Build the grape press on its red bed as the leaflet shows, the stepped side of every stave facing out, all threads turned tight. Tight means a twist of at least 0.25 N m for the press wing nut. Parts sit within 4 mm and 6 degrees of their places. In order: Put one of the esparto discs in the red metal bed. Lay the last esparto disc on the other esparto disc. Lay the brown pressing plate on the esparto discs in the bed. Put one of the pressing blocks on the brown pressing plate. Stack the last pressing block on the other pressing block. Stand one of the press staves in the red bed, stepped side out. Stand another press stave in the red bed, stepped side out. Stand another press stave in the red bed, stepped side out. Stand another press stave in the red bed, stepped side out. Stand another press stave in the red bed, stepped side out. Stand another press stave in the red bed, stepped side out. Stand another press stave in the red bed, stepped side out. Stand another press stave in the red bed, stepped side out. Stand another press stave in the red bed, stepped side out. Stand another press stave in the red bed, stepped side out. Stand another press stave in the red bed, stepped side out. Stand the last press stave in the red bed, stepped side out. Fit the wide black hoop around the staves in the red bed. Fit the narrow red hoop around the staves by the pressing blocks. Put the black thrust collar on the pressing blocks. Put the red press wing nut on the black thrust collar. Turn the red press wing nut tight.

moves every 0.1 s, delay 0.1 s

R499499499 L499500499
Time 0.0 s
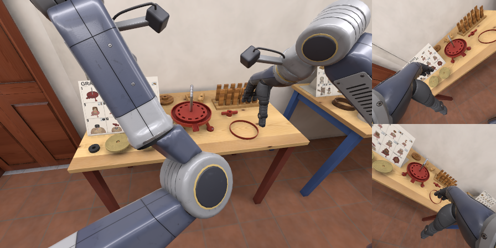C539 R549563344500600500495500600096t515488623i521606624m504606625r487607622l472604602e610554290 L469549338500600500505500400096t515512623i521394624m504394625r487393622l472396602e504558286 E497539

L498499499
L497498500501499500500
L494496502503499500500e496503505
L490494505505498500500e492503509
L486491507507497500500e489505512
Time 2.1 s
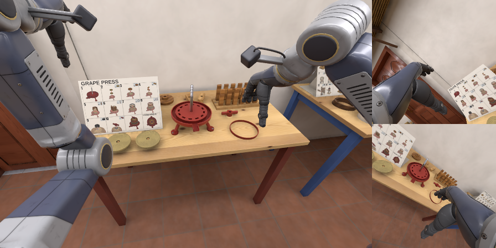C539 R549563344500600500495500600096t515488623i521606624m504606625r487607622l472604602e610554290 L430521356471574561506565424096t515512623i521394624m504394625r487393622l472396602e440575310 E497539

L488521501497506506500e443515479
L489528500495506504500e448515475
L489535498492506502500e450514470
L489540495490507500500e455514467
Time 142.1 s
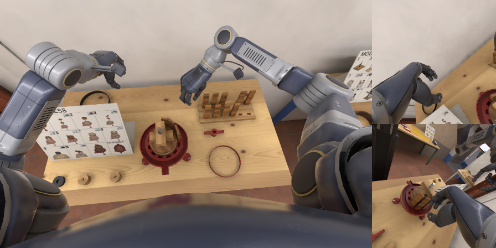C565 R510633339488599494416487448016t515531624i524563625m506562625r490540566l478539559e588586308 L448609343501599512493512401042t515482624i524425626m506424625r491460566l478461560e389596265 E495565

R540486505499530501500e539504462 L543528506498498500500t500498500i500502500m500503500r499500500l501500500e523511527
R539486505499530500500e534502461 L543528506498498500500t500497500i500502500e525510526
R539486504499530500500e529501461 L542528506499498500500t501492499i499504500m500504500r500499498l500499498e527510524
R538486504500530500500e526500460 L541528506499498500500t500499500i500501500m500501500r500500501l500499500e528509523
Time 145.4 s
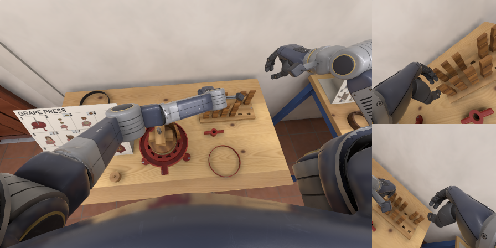C565 R577608349495598517473483595016t515531624i524563625m506562625r490540566l478539559e621581248 L529669356500600500508500400022t515472624i524435626m506435625r490460566l478461559e459602299 E495565

L498514499t500497500i500503500m500503500
L497516498500499500500t501495499i500503499m500502499r500500499
L497514498t500498500i500502500m500502500r500501500
L498509499t500495499i500503499m500502499r500500499
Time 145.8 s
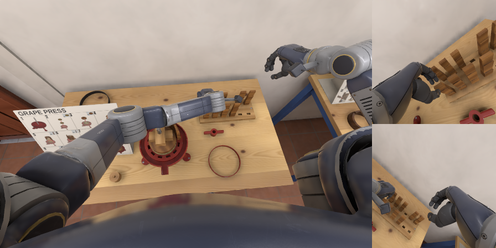C565 R577608349495598517473483595016t515531624i524563625m506562625r490540566l478539559e621581248 L529674356500600500508500400018t515469624i524437625m506437625r490460566l478461559e460603297 E495565

L499502499t500501501i500500501m500501501r500500501
Lt500496499i500502499m500502499r500499499
Lt500500501i500502500m500502500r500500501
Lt500497500i500505500m500504500
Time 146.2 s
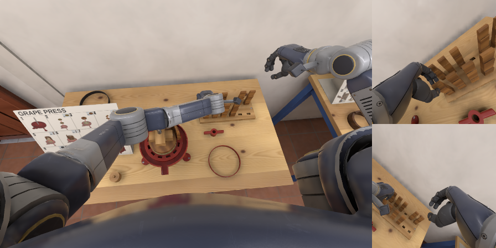C565 R577608349495598517473483595016t515531624i524563625m506562625r490540566l478539559e621581248 L529676356500600500508500400012t515466624i524439625m506439624r490460566l478461559e461604297 E495565

Lt500498501i500503501
Lt500496500i500505500m500504500
Lt500501500i500502500m500504500
Lt500496499i500503499m500501500r500500499
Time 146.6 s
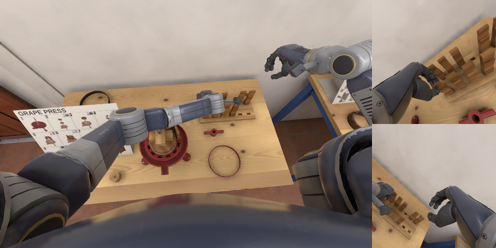C565 R577608349495598517473483595016t515531624i524563625m506562625r490540566l478539559e621581248 L529676356500600500508500400008t515465625i524443626m506442625r490460566l478461559e461604297 E495565

Lt501488496i499505498m500503498r500499498l501500499
Lt502480493i498508497m500506497r500500497l501500497
Lt502479492i498509496m499508495r500500497
Li498510496m499509496r500500497l501500497
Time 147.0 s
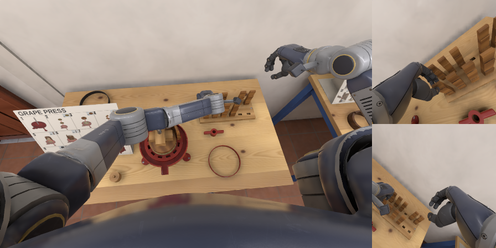C565 R577608349495598517473483595016t515531624i524563625m506562625r490540566l478539559e621581248 L529676356500600500508500400005t515463624i524444626m507443625r490460564l479461557e461604297 E495565

Lr500500497
Lr500500497l500500498
Lr500500497l500500498
L499497499
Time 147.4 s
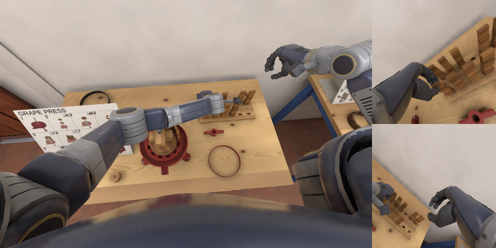C565 R577608349495598517473483595016t515531624i524563625m506562625r490540566l478539559e621581248 L529676356500600500508500400005t515463624i524444625m506443625r490460560l479460554e461604297 E495565

L499485499r500499497l500499498
L499471499
L499461499e491490510
L499456499t503481493r499499499l500499499e492488512
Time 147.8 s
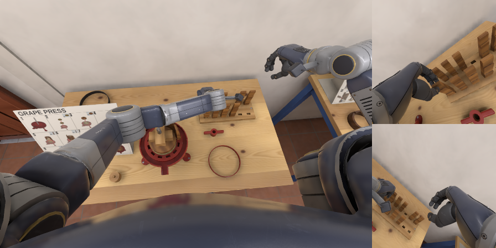C565 R577608349495598517473483595016t515531624i524563625m506562625r490540566l478539559e621581248 L529668356500600500508500400005t515463624i524444625m506443625r490459557l479460552e459603298 E495565

L499451499e494487511
L497448497500501500500e493487511
L490449494500506500500r500499499e482489510
L481453490500513500500
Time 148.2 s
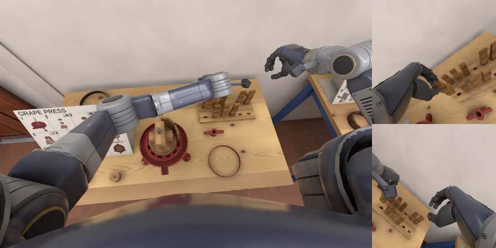C565 R577608349495598517473483595016t515531624i524563625m506562625r490540566l478539559e621581248 L528646355500600501506501400005t515463624i524444625m506443625r490458557l478459551e455598303 E495565

L470461485500520500500
L461469480500525500500
L456478477500528500500e441503485
L455483476500530500500e440501479
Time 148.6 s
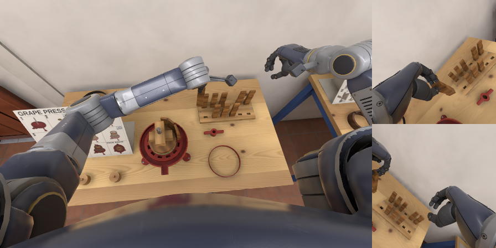C565 R577608349495598517473483595016t515531624i524563625m506562625r490540566l478539559e621581248 L514630349501600501475501403005t515463624i524444625m506443625r490458556l478459551e436598302 E495565

L454485475500531500500e443500473
L455485475500531500500e447497469
L455485476500531500500
L454485476500531500500
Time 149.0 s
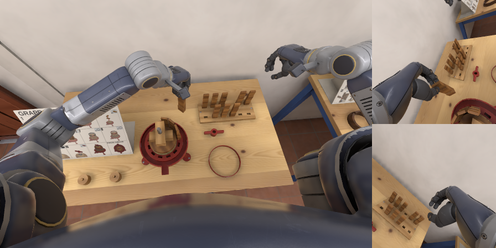C565 R577609349495598517473483595016t515531624i524563625m506562625r490540566l478539559e622582248 L495624339501600502434502425005t515463624i524444625m506443625r490458556l478459551e411598291 E495565

L454486476499531500500
L454486476499531499500
L454486477499531499500
L454487477499531499500
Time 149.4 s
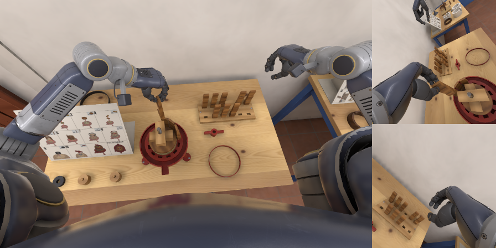C565 R577609349495598517473483595016t515531624i524563625m506562625r490540566l478539559e622582248 L475618329501600501407502462005t515463624i524444625m506443625r490458556l478459551e394594277 E495565

L454493477499531499500
L456503478500530499500
L464521482500524500500e494502482
L474537486499517500500e499508483
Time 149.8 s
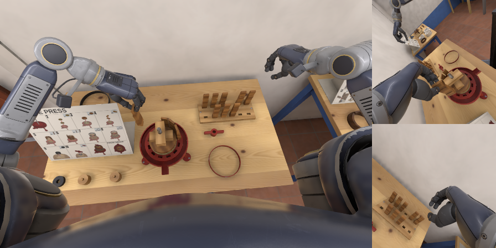C565 R577609349495598517473483595016t515531624i524563625m506562625r490540566l478539559e622582248 L456617320503600501400503506005t515463624i524444625m506443625r490458556l478459551e387593267 E495565

L486547492499509500500e506516486
L496551497e510519489
L503549498500501501500e511518492
L508544498e512516494
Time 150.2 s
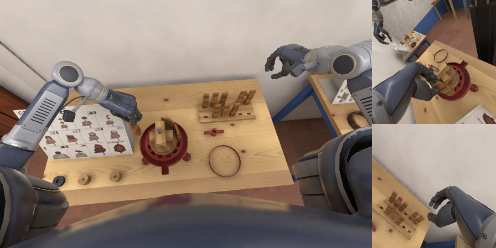C565 R577608349495598517473483595016t515531624i524563625m506562625r490540566l478539559e622581249 L451638317503600500402503518005t515463624i524444625m506443625r490458556l478459551e389598259 E495565

L514533497500500500500e511513497
L517521496
L511509497
L503502498
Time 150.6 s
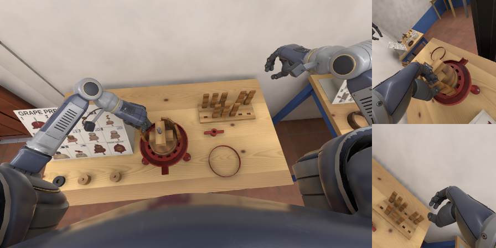C565 R577608349495598517473483595016t515531624i524563625m506562625r490540566l478539559e622582249 L457651316502600499402503519005t515463624i524444625m506443625r490458556l478459551e394605258 E495565

hold
hold
Lm499509495r500499500
hold
hold
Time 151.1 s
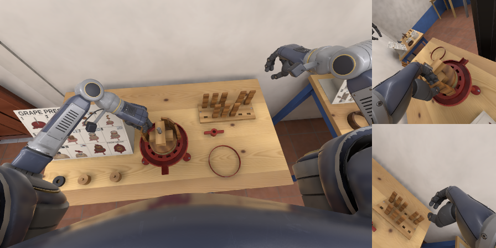C565 R577608349495598517473483595016t515531624i524563625m506562625r490540566l478539559e622582249 L457651316502600499402503518005t515463624i524444625m506443625r490458556l478459551e394605258 E495565

hold
hold
L500500499
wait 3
L502500501500500501500
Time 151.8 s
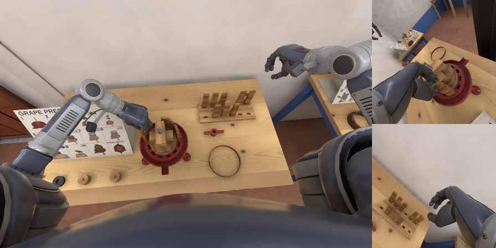C565 R577608349495598517473483595016t515531624i524563625m506562625r490540566l478539559e622582249 L457651316503600499402503518005t515463624i524444625m505443624r490457556l478459551e394605258 E495565

L503500503499500502500
L502501502
L500503500
L500505498
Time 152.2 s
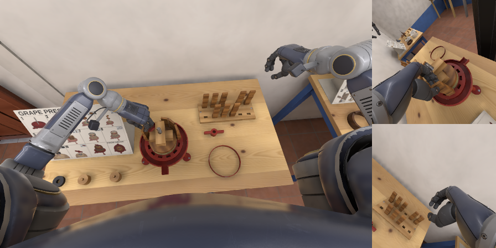C565 R577608349495598517473483595016t515531624i524563625m506562625r490540566l478539559e622582248 L458652317501600498402501518005t515463624i524444625m505443624r490457556l478459551e394605260 E495565

L499505498
L499503499
L500501499
hold
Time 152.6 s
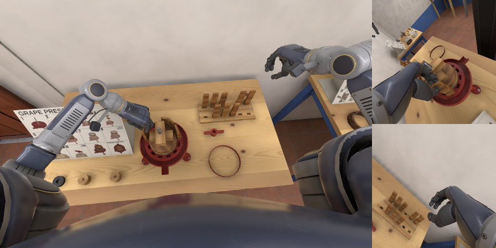C565 R577608349495598517473483595016t515531624i524563625m506562625r490540566l478539559e622582249 L458654317501600498402501518005t515463624i524444625m505443624r490457556l478459551e395605260 E495565

hold
hold
L499505499500499500500
L498510499t502485495i498508497m500507497
L499507498t501495499i499503499m500502499
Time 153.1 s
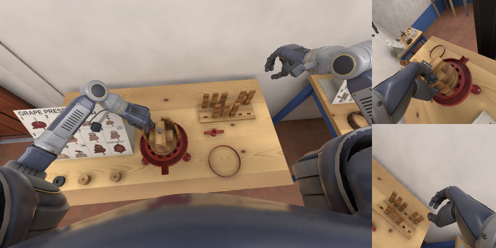C565 R577608349495598517473483595016t515531624i524563625m506562625r490540566l478539559e622582249 L458656317501600498402501518005t515463624i524444625m505443624r490457556l478459551e395606259 E495565

Lt500501500i500499500m500499500
L500500499t500502500i500498500m500498500
Lt500503500i500497500m500497500
L499500499t500504500i500496500m500496500
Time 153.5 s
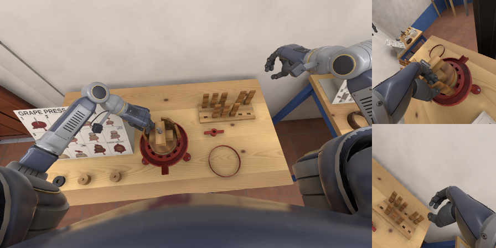C565 R577608349495598517473483595016t515531624i524563625m506562625r490540566l478539559e622582249 L458657317501600498402501518009t515466624i524442625m506441625r490457556l478459551e396607259 E495565

Li500496500m500497500r500500501l500500501
Lm500498500r500501502
Lr500502506l501502505
Li500499500m501499500r500501504l500501503
